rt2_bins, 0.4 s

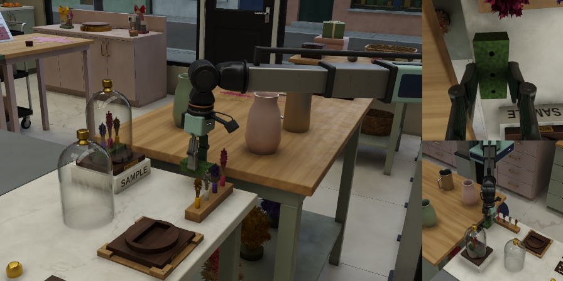R 520 -638 28, 1 -4 -100, 100 -2 1, 35. Base. Camera 1461 -123 490, -84 -42 -35, -46 89 3

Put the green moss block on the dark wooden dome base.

0 157 135 174 129 126 72 187 128 128 128
